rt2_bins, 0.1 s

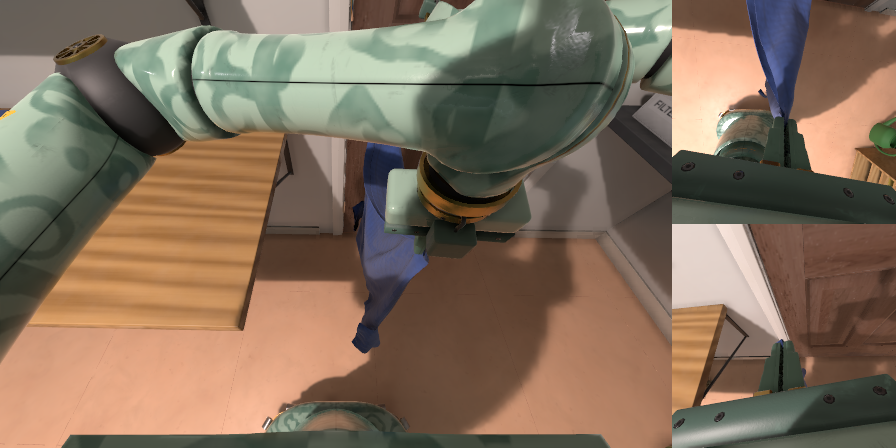R 741 -116 953, 75 14 -65, 17 -99 -1, 2. L 369 -115 942, 15 -12 -98, -16 -98 9, 3. Base. Head 0 54. Camera 210 0 1209, 58 0 -81, 0 -100 0

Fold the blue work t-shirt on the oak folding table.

0 132 128 118 129 126 126 255 126 128 119 128 128 130 251 128 128 128 128 128
